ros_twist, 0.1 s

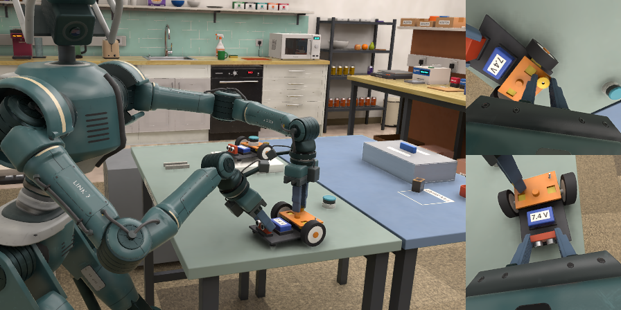R 492 81 53, 48 42 -77, 65 -76 -1, 45. L 570 194 62, 0 0 -100, 37 93 0, 24. Base. Camera 640 -1035 535, -20 94 -27, 98 21 3

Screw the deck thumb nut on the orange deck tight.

right_twist: {linear: {x: 0.000, y: 0.000, z: 0.000}, angular: {x: 0.00, y: 0.00, z: 0.00}}
right_gripper: {position: 0.041}
left_twist: {linear: {x: 0.000, y: 0.000, z: 0.000}, angular: {x: -0.02, y: 0.02, z: -0.02}}
left_gripper: {position: 0.019}
cmd_vel: {linear: {x: 0.000, y: 0.000}, angular: {z: 0.00}}
